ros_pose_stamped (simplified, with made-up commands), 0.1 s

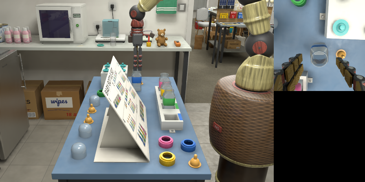R 437 -447 148, 0 0 -100, -26 -97 0, 80. Base. Camera 924 867 578, -32 -86 -39, -94 35 1
pose: {position: {x: 0.4368, y: -0.4470, z: 0.1483}, orientation: {x: 0.991, y: -0.131, z: 0.000, w: 0.001}}
gripper: {position: 0.0802}
base: {forward: 0.0000, left: 0.0000, turn_left: 0.000}

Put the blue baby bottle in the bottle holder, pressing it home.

pose: {position: {x: 0.4373, y: -0.4478, z: 0.1086}, orientation: {x: 0.991, y: -0.131, z: 0.001, w: 0.002}}
base: {forward: 0.0001, left: 0.0000, turn_left: 0.000}
